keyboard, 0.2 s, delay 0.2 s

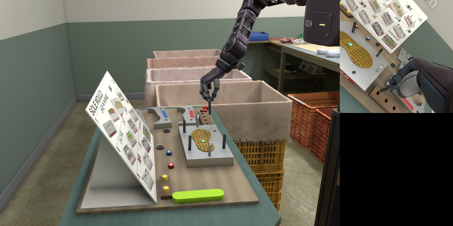R 141 349 1127, 0 100 0, -99 0 -16, 1, tips 13 30 104, 20 42 106, 6 45 106, -8 35 49, -18 34 44. Base. Camera 483, -1 34 94, 100 2 0

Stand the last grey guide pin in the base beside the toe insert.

> d2 f4 s31 q3 x1
